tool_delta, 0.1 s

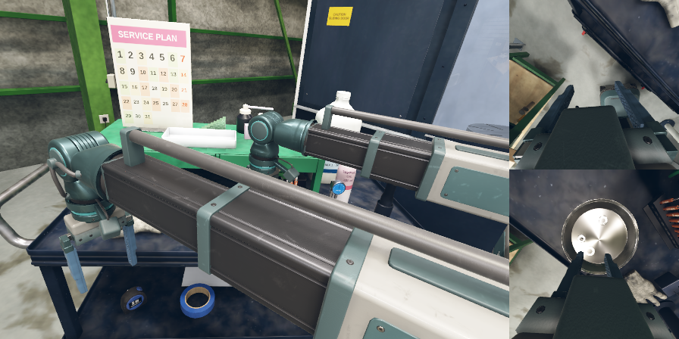R 39 415 576, 0 100 0, 72 0 70, 40. L -246 416 371, 0 100 0, 66 0 75, 80. Camera 1346, 3 44 90, 100 -7 0

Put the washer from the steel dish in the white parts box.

R500500501500500501500 L500500500500500500500
